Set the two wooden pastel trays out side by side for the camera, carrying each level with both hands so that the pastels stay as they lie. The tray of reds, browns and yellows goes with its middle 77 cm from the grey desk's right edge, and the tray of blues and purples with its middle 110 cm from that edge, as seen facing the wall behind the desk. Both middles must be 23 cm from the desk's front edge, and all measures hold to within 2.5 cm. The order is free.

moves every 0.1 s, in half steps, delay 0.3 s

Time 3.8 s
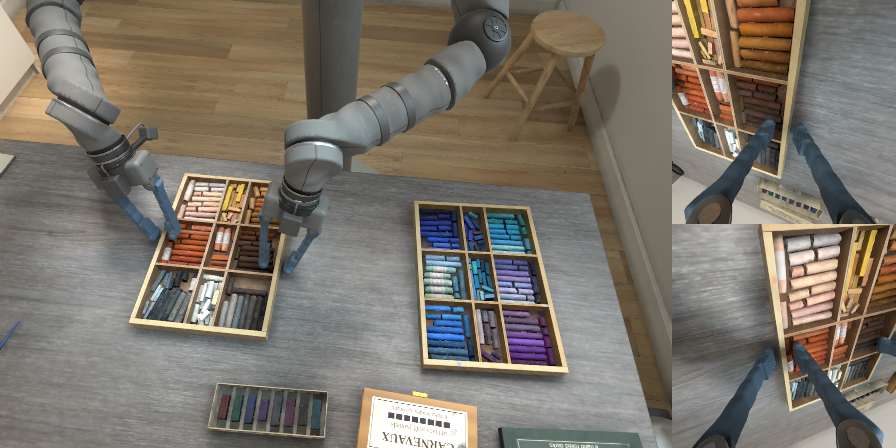C558 R422677355523593473597475497029e373607449 L475677340472593478595525483029e560606405

hold
hold
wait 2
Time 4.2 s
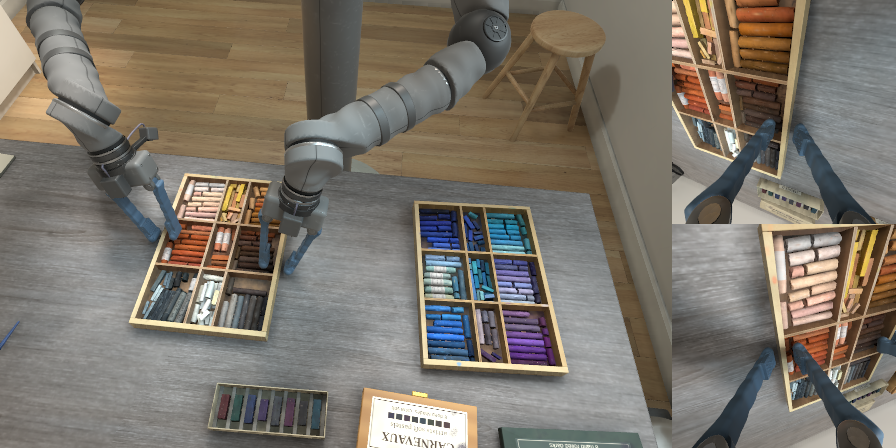C558 R422677355523593473597475497029e373607449 L475677340472593478595525483029e560606405

hold
hold
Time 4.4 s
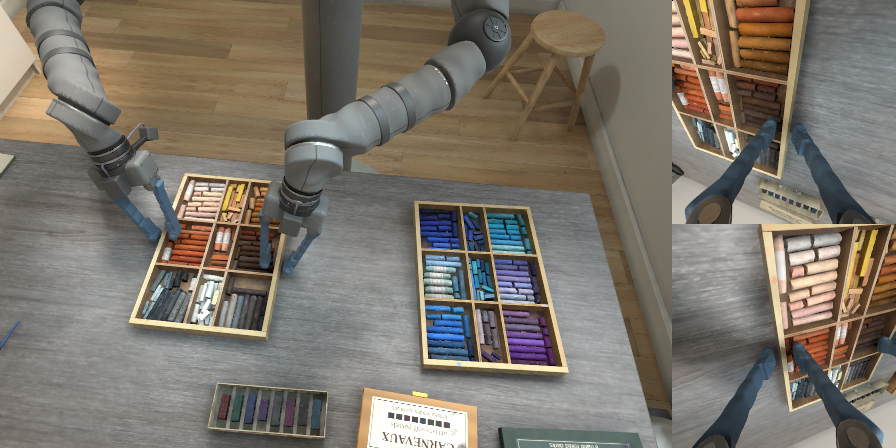C558 R422677355523593473597475497011e373607449 L476677340472593478595525484008e560606405

hold
R500498500
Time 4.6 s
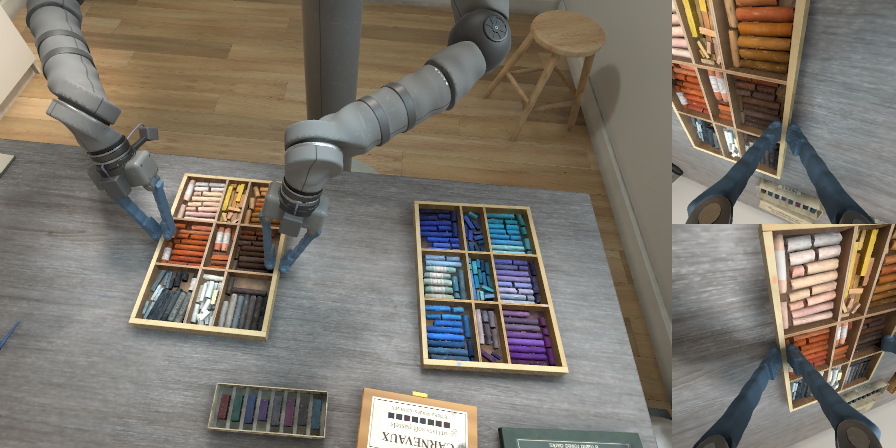C558 R421677355523593473597475497008e373607449 L476677340472593477596525484008e560606405

R500496500 L498496501
R500490500 L498492501
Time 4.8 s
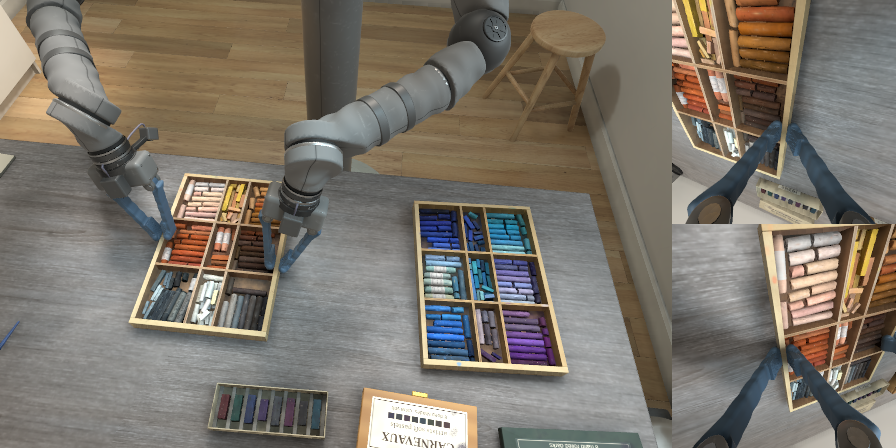C558 R421677355523593473597475496008e373607449 L476677340472593477596525484008e560606405

R500482500 L498484501
R502472499 L500472500
R502464499 L500464500
R500462500 L500462500
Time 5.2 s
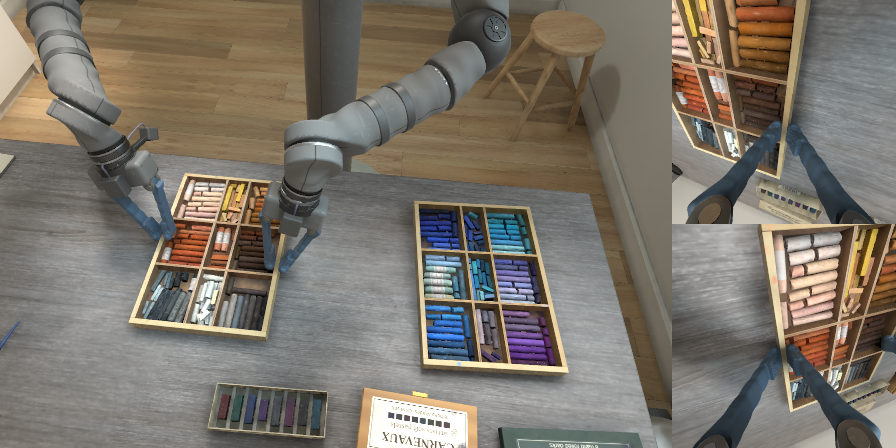C558 R421676355523593473597475496008e373607449 L475676340472593477596525484008e560606405

R500462500 L498464501
R500472500 L498472501
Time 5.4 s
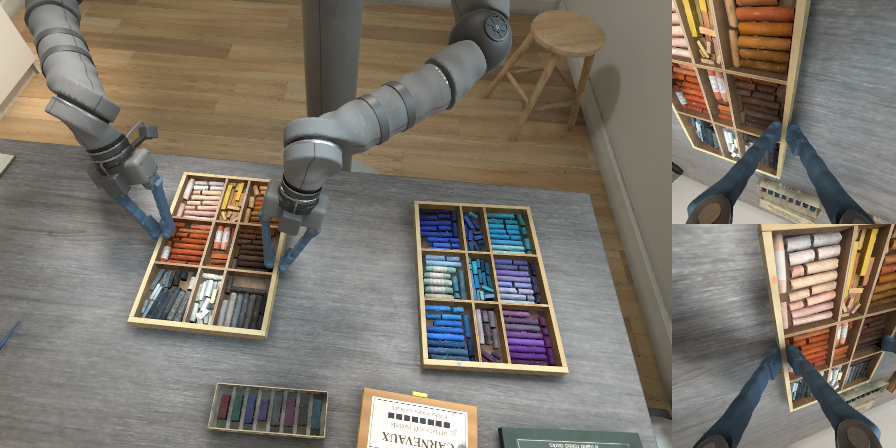C558 R421675355523593473597475496008e372606449 L476675340472593477596525484008e560605404

hold
R501490502 L501490502
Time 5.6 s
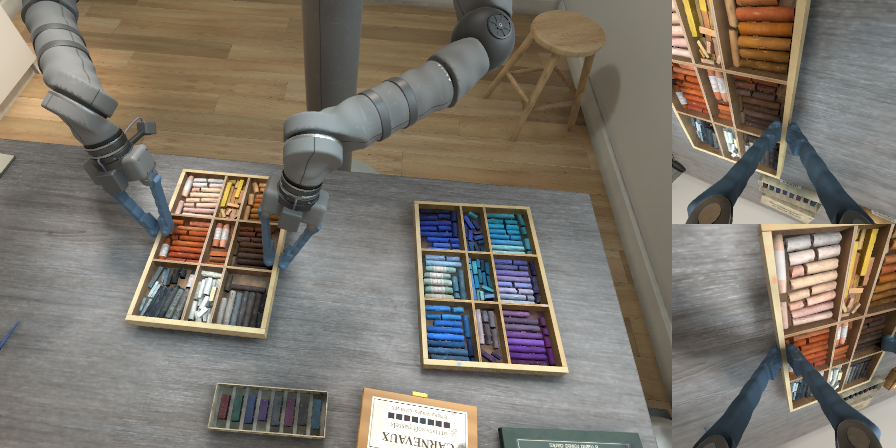C558 R421672355523593473597475496008e371605449 L476672340472593477596525484008e561604404

hold
hold
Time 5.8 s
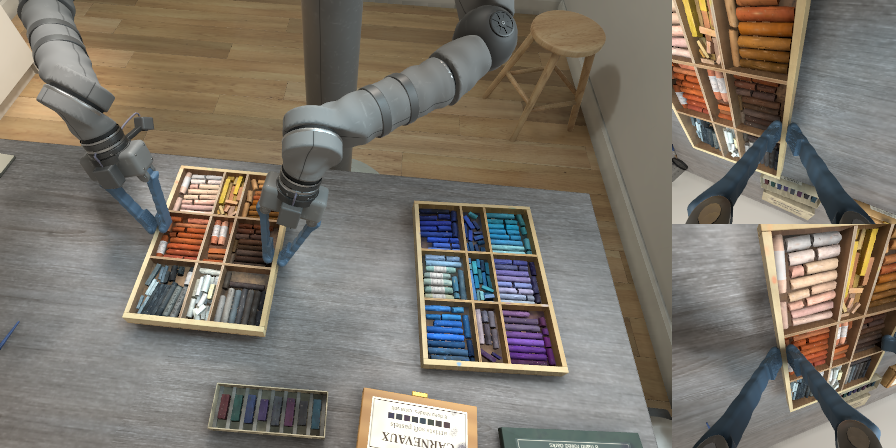C558 R421670355523593473597475496008e371604449 L475670340472593477596525484008e561603404

hold
hold
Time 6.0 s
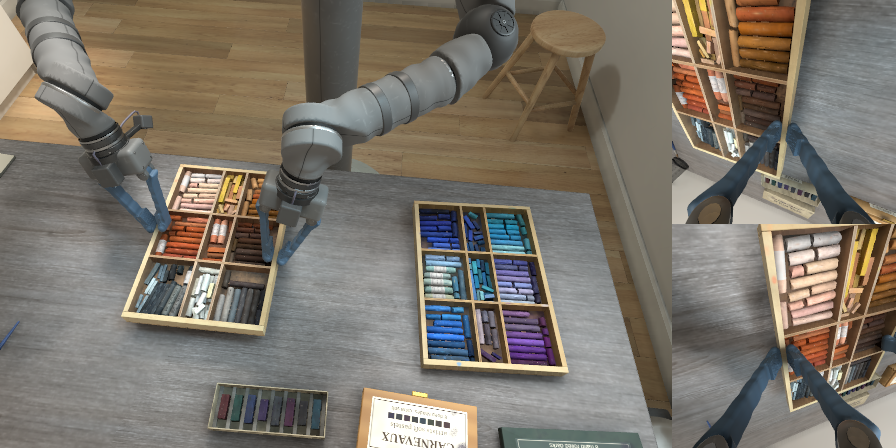C558 R421669355523593473597475496008e371604449 L476669340472593477596525484008e561603404

R497496500 L496496501
R491496502499498498500 L491496502
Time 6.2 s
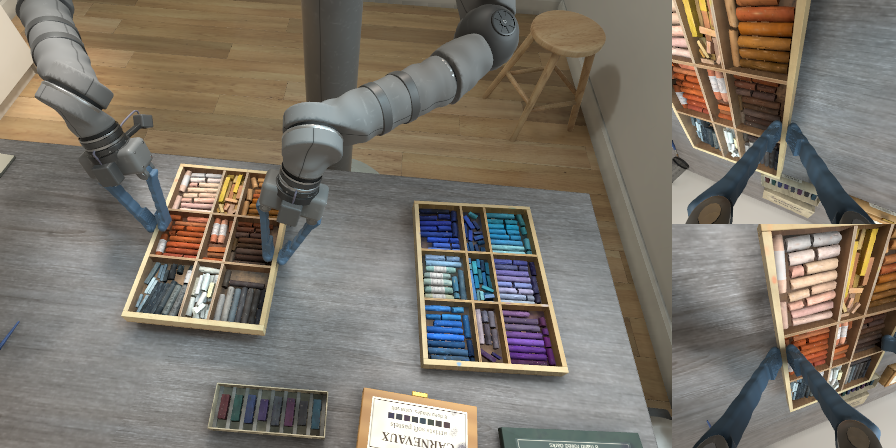C558 R421669355523593473597475496008e371604449 L476669340472593477596525484008e561603404

R477496503 L477496503
R461498503 L460498504
R440498505 L440498505501502502500
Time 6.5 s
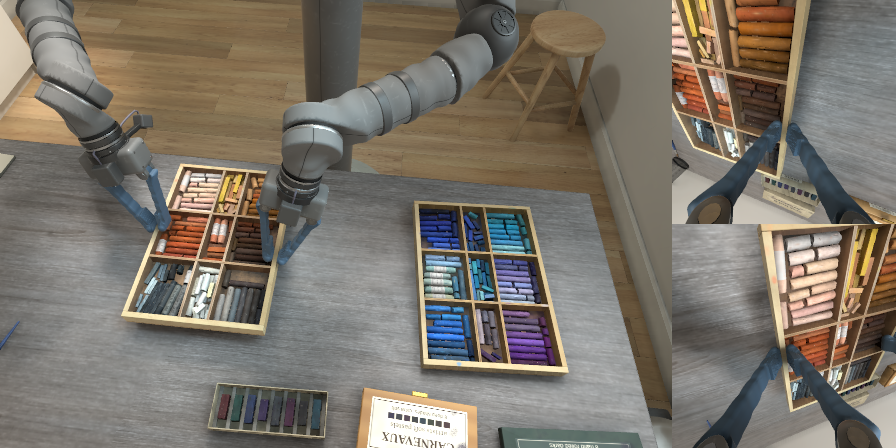C558 R421669355523593473597475497008e371604449 L475669340472593477596525484008e561603403

R424498507 L423498506
R416498511 L415496509
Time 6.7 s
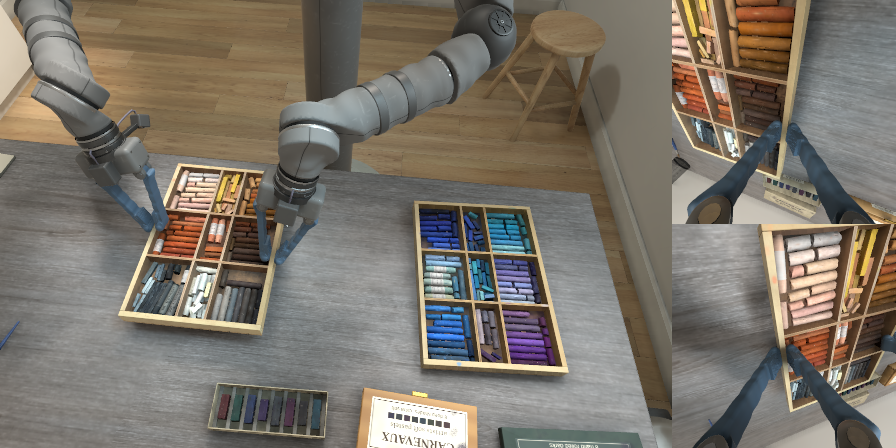C558 R419669355523593472597475497008e370603450 L473669340472593477596525484008e559603403

R416500511 L417498508500504500500
R431506507500500500500 L431506507
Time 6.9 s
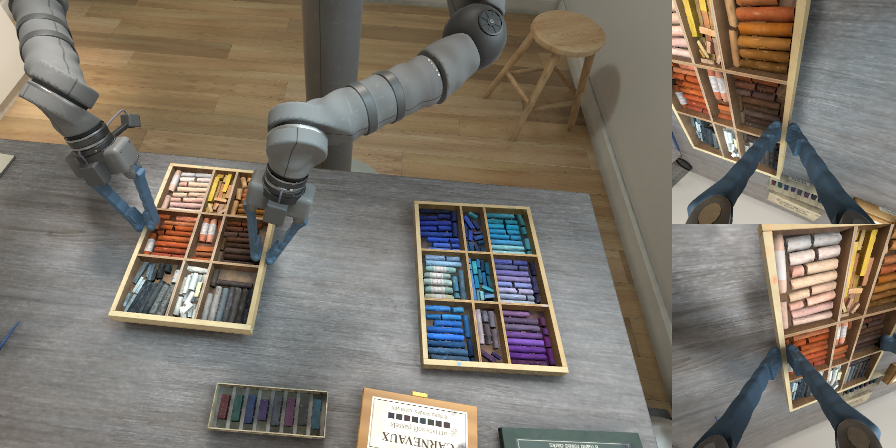C558 R413669356523593472597475497008e368602452 L467670340472593478596525484008e553603403

R448516506 L448516506
R467524503 L468524505
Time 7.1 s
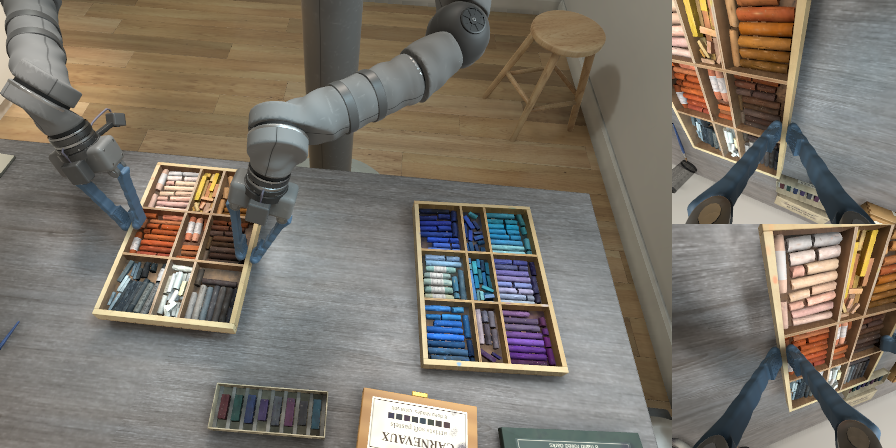C558 R406670357524593472597475497008e366601454 L460670341472593478596525484008e546602404

R483530504 L483530504
R493528501 L491528502
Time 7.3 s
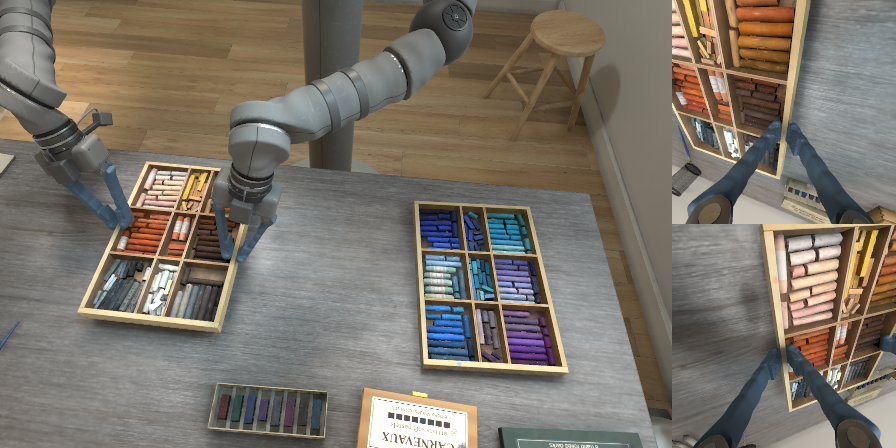C558 R401671357523593472597475497008e365601456 L455671341472593478595525483008e541601405

R497524500 L498524501
R500514500 L500514500
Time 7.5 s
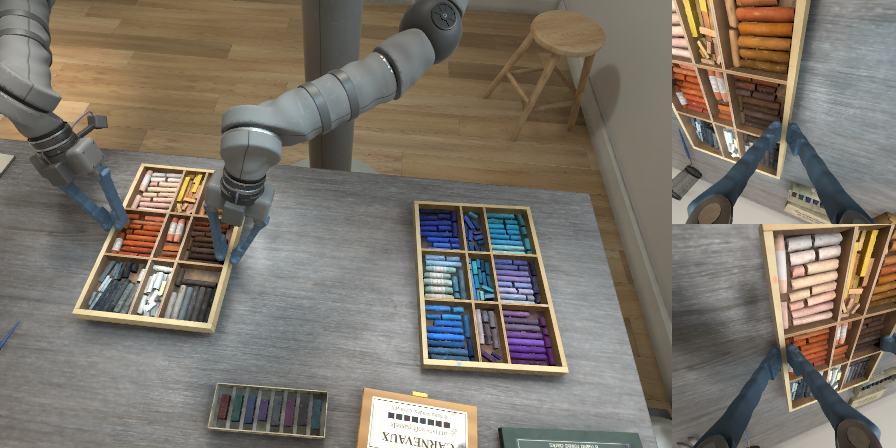C558 R399674357523593472597475496008e365602456 L453674341472593478595525483008e538602406

R500508500 L500508500
hold
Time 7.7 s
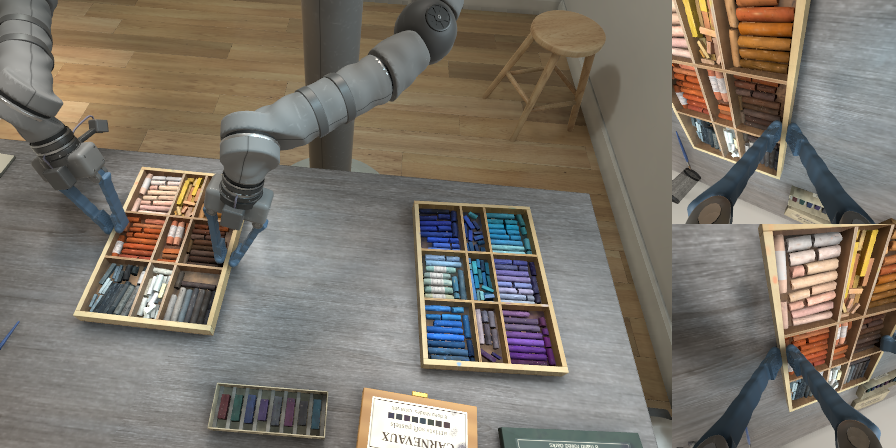C558 R399676357523593472597475497008e366603456 L453676341472593478595525483008e537603406

hold
hold
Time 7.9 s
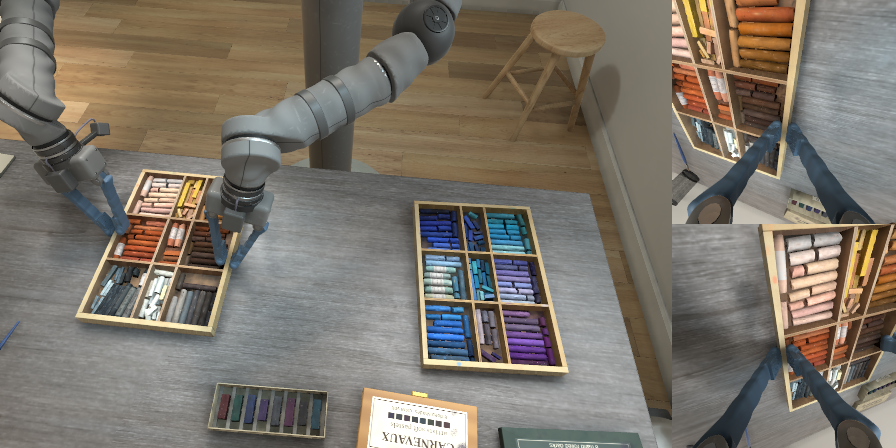C558 R399677357523593472597475496008e366603456 L453677341472593478595525483008e536603407

R501500502500500500519 L500500503498500501521
hold
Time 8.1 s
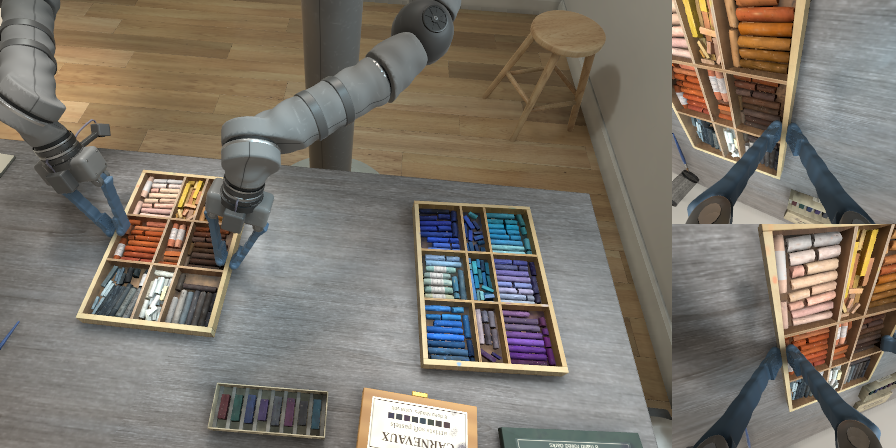C558 R399677357523593472597475496008e366603456 L453677341472593478595525483008e536603407

hold
hold
R498502501
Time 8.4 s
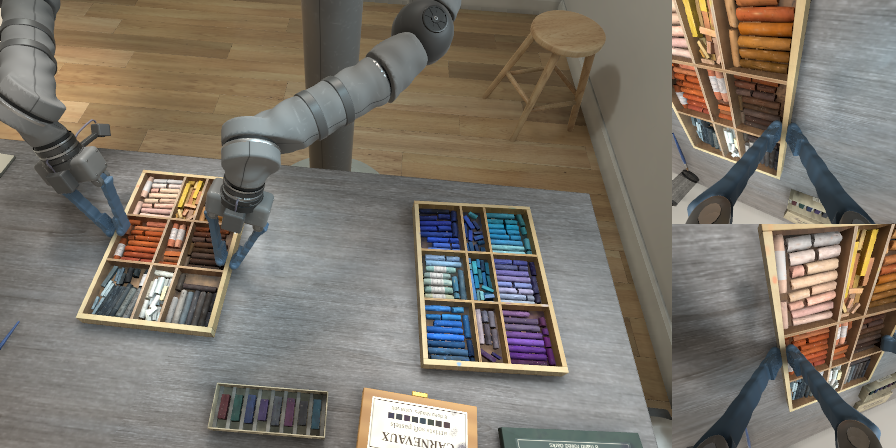C558 R399677357523593472597475496021e366603456 L453677341472593477596525484008e537603407

L502502499
R500500500 L502500499
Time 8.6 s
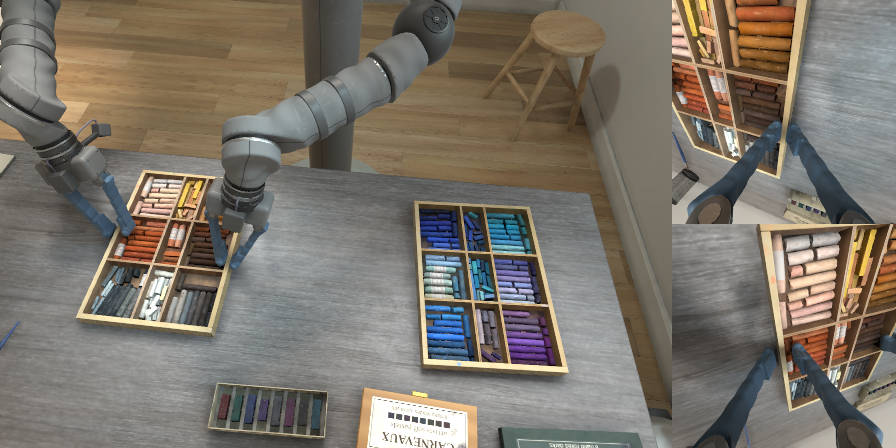C558 R399677357523593472597475496027e366603456 L453677342472593477595525483029e537603407

R500492500 L500492500
R500480500 L500480500
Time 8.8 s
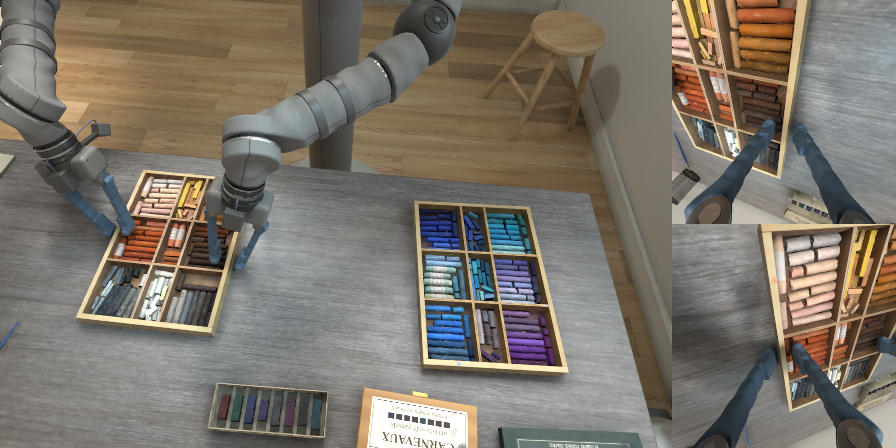C558 R399677357523593472597475496027e366603456 L453677342472593477595525483029e537604407

R500464500 L502464499
R507450499 L507450499e520476484
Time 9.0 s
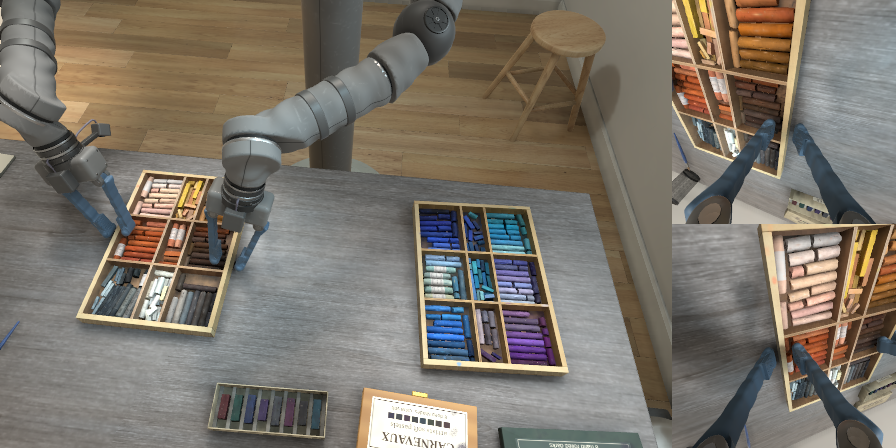C558 R399677357523593472597475496027e366603456 L453677342472593477595525483029e537603407

R526442497 L526440497
R551438493499498498500 L552440494
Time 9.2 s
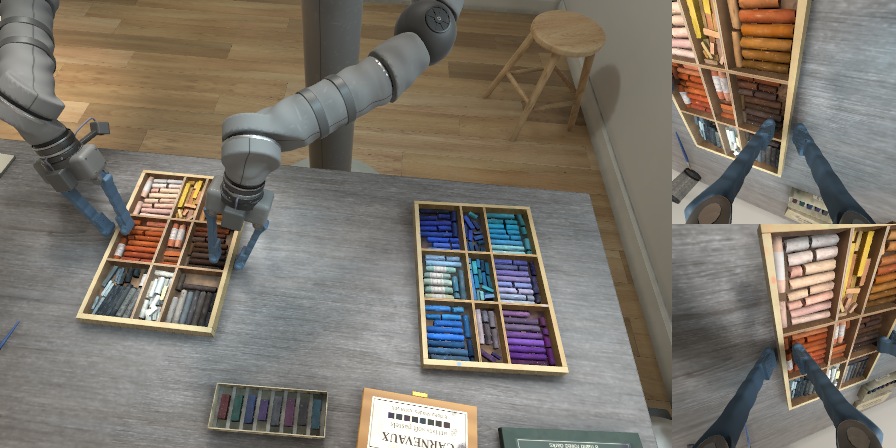C558 R399674357523593472597475496027e366602456 L453674342471593477595525483029e538603406

R585446488497498500500 L588448491
R616458484496498498500 L615458487503498500500
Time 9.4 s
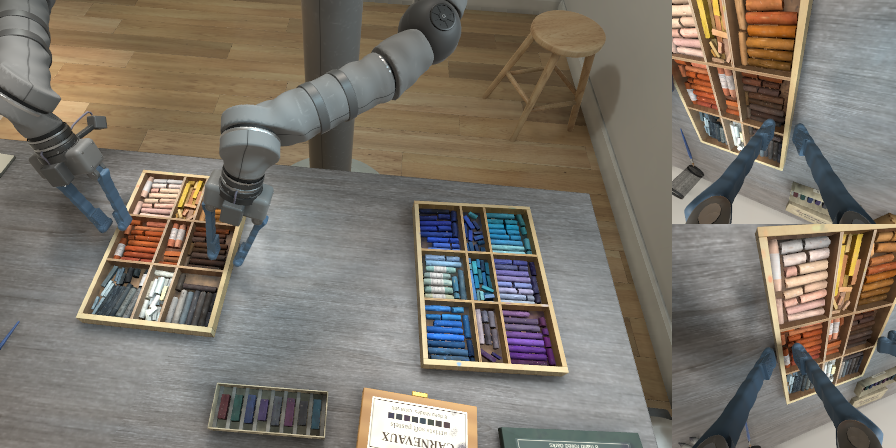C558 R400670357523593472597475496027e365600456 L454670341471593477595525483029e540601405

R637474483496498498500 L637474485
R647486482495498497500 L647488485
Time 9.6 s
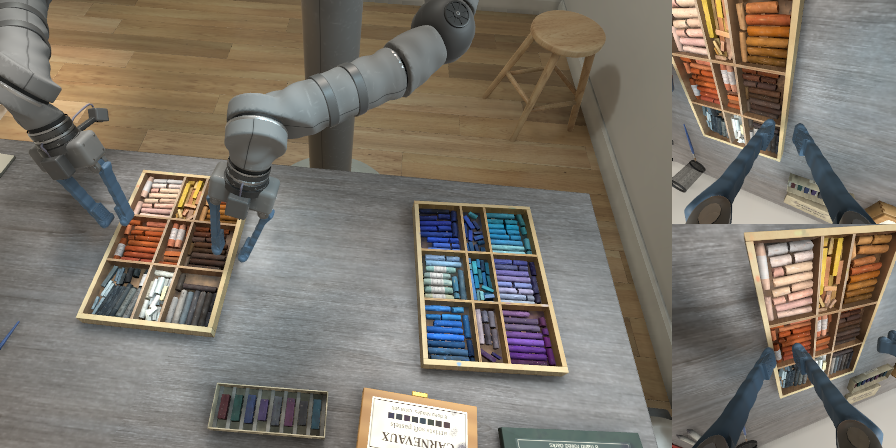C558 R408664356523593471597475497027e365599454 L462664340472593477595525483029e547600403

R649494481493496498500 L650496485
R650498483 L652498486
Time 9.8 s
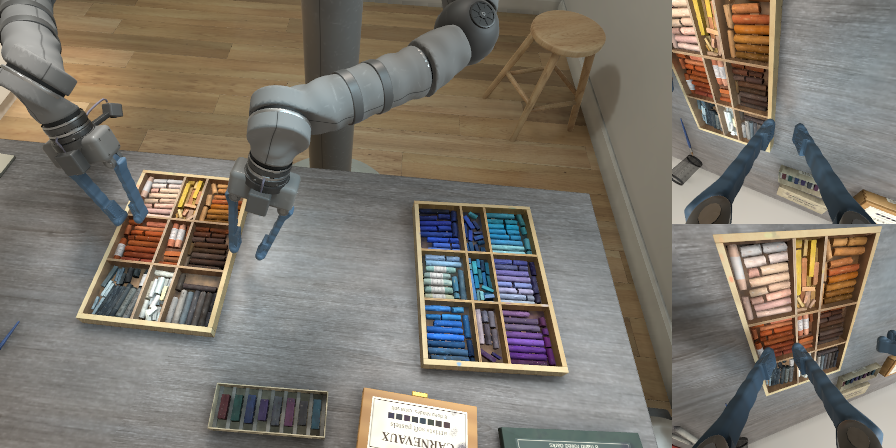C558 R419662355524592470597474498027e368600451 L473662339472593477595525484029e557600402

R651498481493496498500 L651498484500498500500
R651498481 L652502486
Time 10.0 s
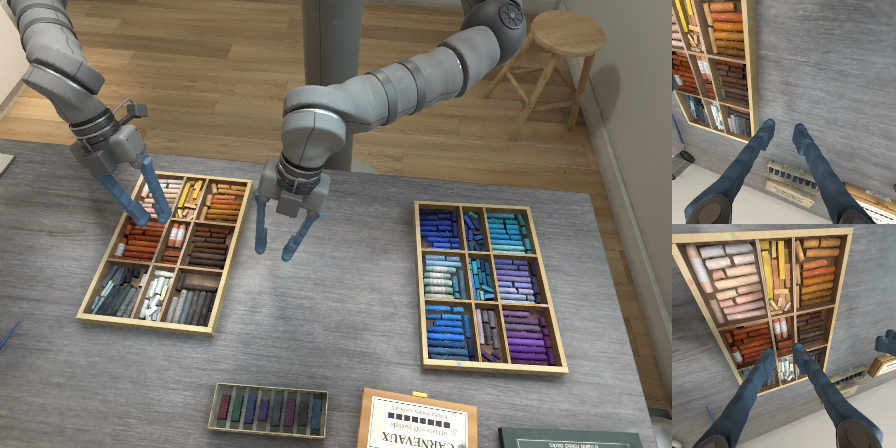C558 R428662353525592469596474499027e372602447 L482662338471593477595525484029e568600403

R651500481495498497500 L651500484
R651498481495498497500 L651500484
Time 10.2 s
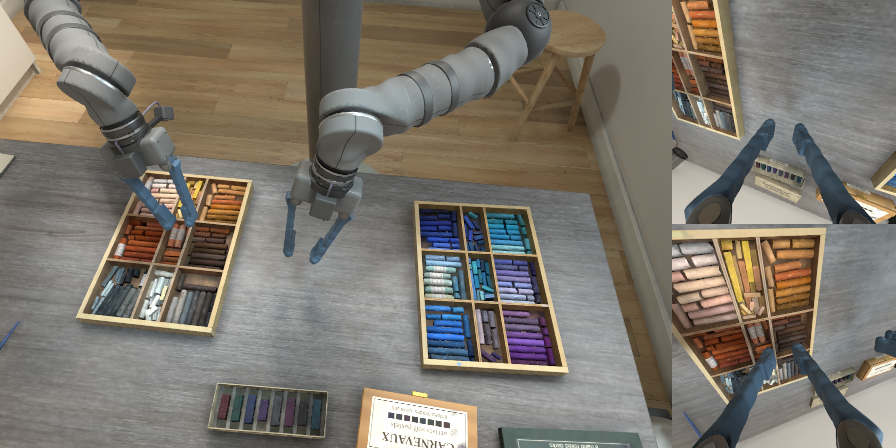C558 R443662352525591468596473500027e377605442 L497662337472593477595525485029e578601404

R651498481493498498500 L653500483502498499500e597484535
R651498481493498498500 L652500486
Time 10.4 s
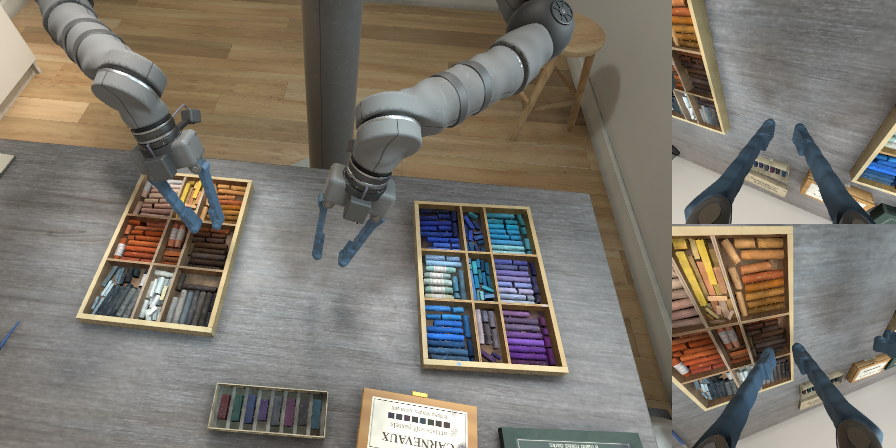C558 R455662350526591467596472501027e383607437 L509662335472593477596526485029e587601407

R651500481493498498500 L654500484
R651498481493498498500 L651500484500498500500
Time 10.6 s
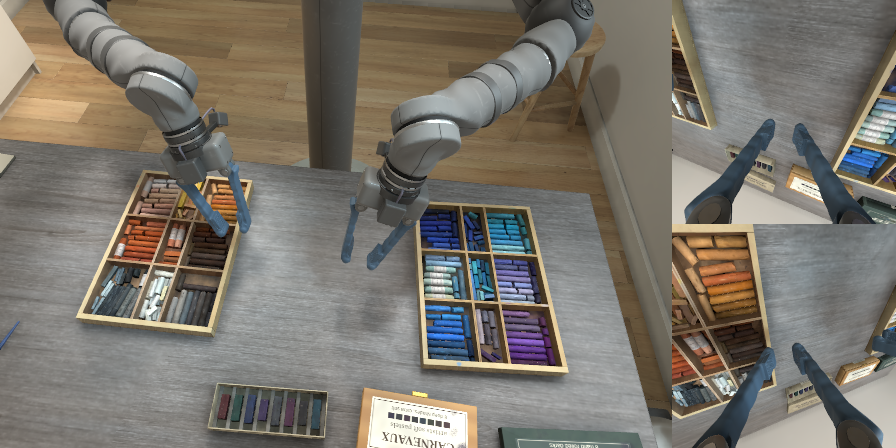C558 R464662349527590466596472502027e390609432 L518662334472593477596525485029e594600410

R651498481493498498500 L653500483
R651498481493496498500 L651500484
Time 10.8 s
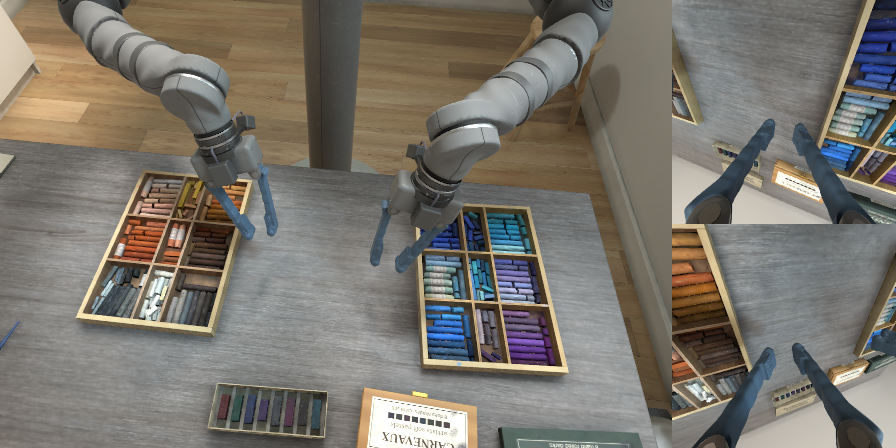C558 R476662347528589465596472503027e398610428 L530662333472593477596525486029e602598413

R651502481 L651502484
R651504481495498497500 L652504486500498500500
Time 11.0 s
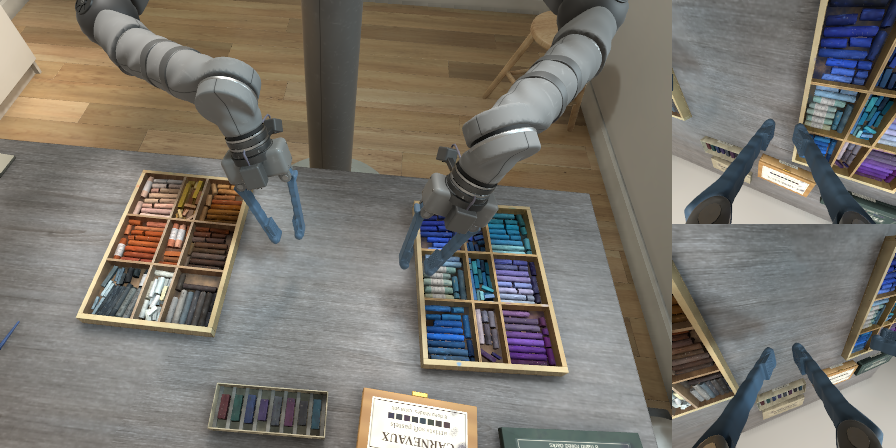C558 R491662345528589463596471504027e407611424 L546662331472593477596525486029e608597416

R651508481493498498500 L651510484
R650516483493498498500 L651516484
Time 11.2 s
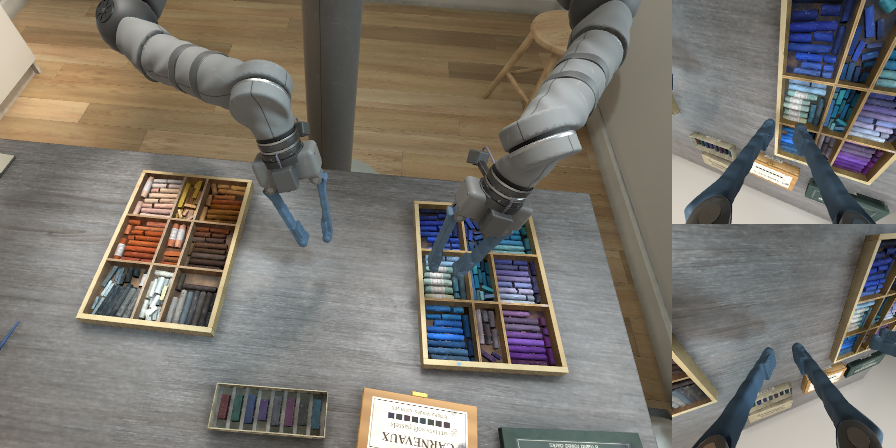C558 R503662344529588463595471506027e417612421 L557662330472593477596526486029e612596419

R644520482493498498500 L644522485499498498500
R634522485493498498500 L635524487
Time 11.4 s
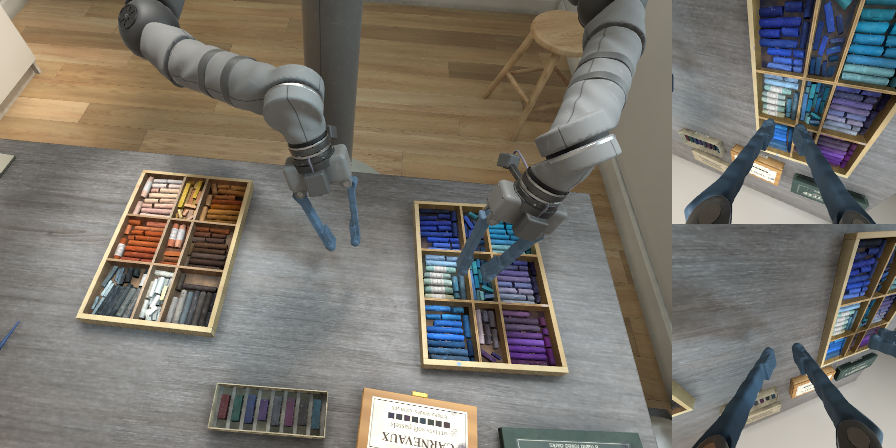C558 R515663342530587461595470507027e427612418 L570663329472593477596526487029e616596422

R612518487 L614518488
R589514490496498498500 L591514492
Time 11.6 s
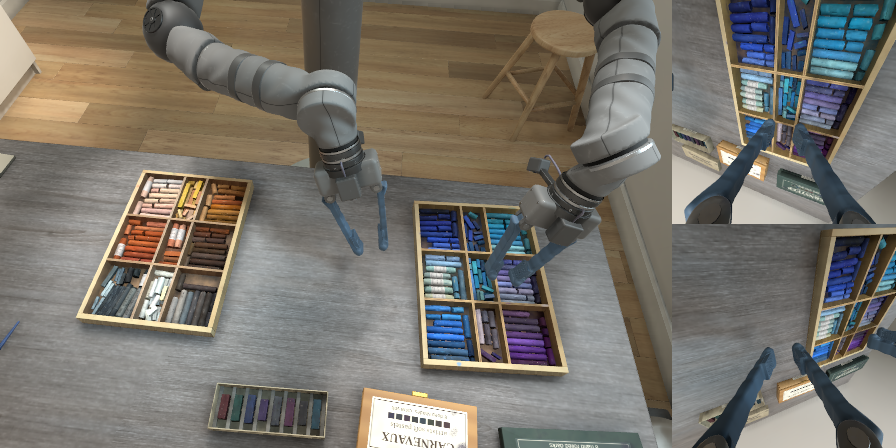C558 R524664341530587461595470507027e438611417 L578664328472593477596526487029e618595423

R558508492496498498500 L560508495
R535504495 L536504497
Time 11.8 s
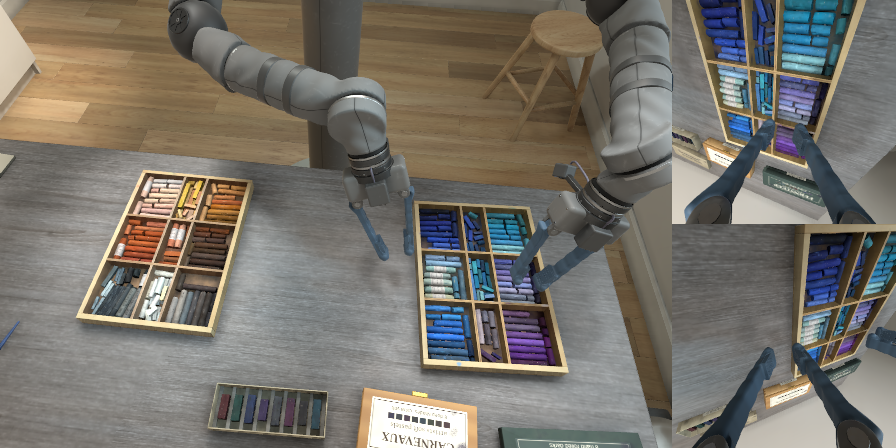C558 R534666340531586460595470508027e448610417 L588666327472593477596526487029e619595424

L519502498502498499500
hold
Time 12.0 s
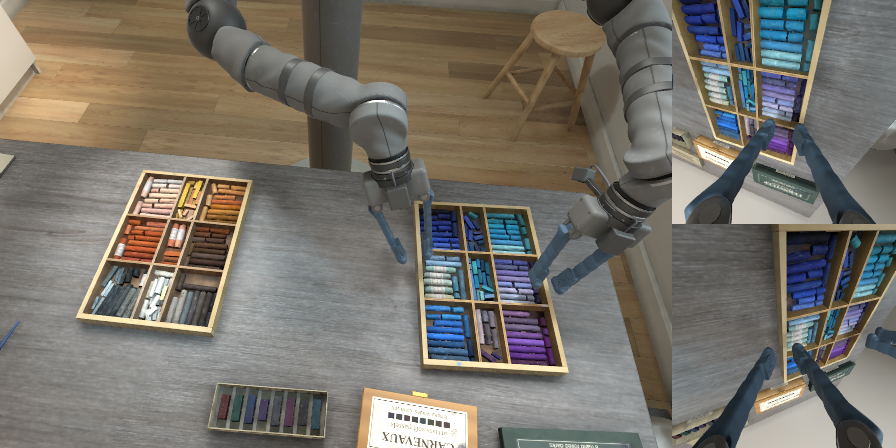C558 R540666339531586459595469509027e454609417 L594667326472593476596526487029e619595424

L502500499
hold
